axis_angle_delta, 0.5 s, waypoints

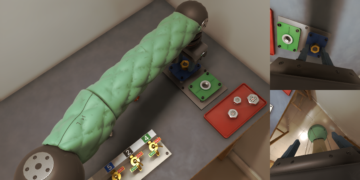R 443 -34 336, 0 0 -100, 0 -100 0, 110. L 934 209 52, 0 0 -100, 77 64 0, 40. Camera 448 323 810, 47 6 -88, -5 -99 -10

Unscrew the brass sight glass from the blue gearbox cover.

right position: 0.0 0.0 0.0; rotation: 0.69 -0.72 0.06 0.1
left position: 0.0 0.0 0.0; rotation: 0.00 0.00 -1.00 65.1
